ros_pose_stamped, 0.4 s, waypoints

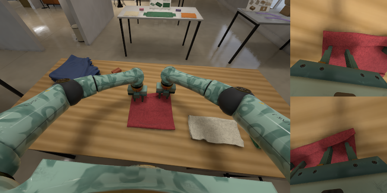R 556 -81 857, 7 0 -100, 1 -100 0, 40. L 519 83 856, 1 -1 -100, 0 -100 1, 41. Base. Camera 122 6 1421, 60 5 -80, 8 -100 0
right_pose: {position: {x: 0.5560, y: -0.0807, z: 0.8566}, orientation: {x: 0.999, y: 0.006, z: 0.033, w: 0.000}}
right_gripper: {position: 0.0401}
left_pose: {position: {x: 0.5188, y: 0.0832, z: 0.8564}, orientation: {x: 1.000, y: 0.000, z: 0.006, w: 0.005}}
left_gripper: {position: 0.0405}
base: {forward: 0.0000, left: 0.0000, turn_left: 0.000}

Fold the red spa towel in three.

right_pose: {position: {x: 0.5712, y: -0.0805, z: 0.8563}, orientation: {x: 0.998, y: 0.006, z: 0.060, w: 0.002}}
left_pose: {position: {x: 0.5395, y: 0.0827, z: 0.8568}, orientation: {x: 1.000, y: 0.000, z: 0.016, w: 0.003}}
